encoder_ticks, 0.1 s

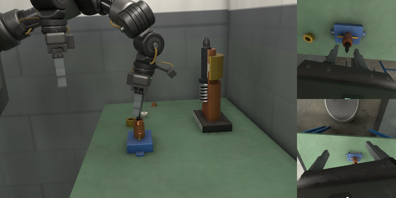R joints 152 -3 -113 128 -30 34 -133, 298 0 1102, 0 0 -100, 0 100 0, 110. L joints 113 -7 -122 78 -68 40 -34, 512 21 973, -19 9 -98, -44 -90 0, 45. Torso joints 710. Base. Camera 293 -768 1246, 30 91 -28, 95 -32 -5
3782,2014,761,3499,1711,2439,532,110,3338,1964,665,2934,1272,2503,1658,45,710,0,0,2048

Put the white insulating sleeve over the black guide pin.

3782,2013,761,3499,1711,2440,533,110,3374,1989,673,2951,1260,2519,1644,45,710,0,0,2048
